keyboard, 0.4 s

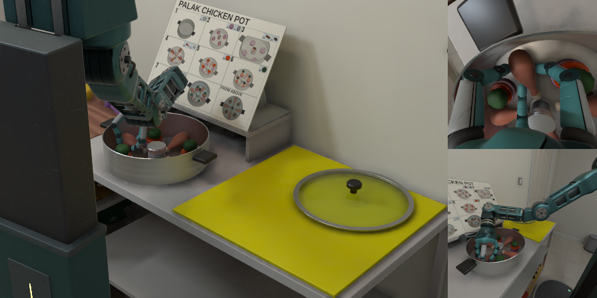R -267 945 1883, -27 96 4, 96 27 2, 43, tips 0 -32 152, 29 17 152, -21 12 150. Base. Camera 978, 0 46 89, 100 -1 0

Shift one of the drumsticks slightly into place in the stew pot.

> z4 thumb 0 -11 2 index 12 9 4 middle -4 2 0
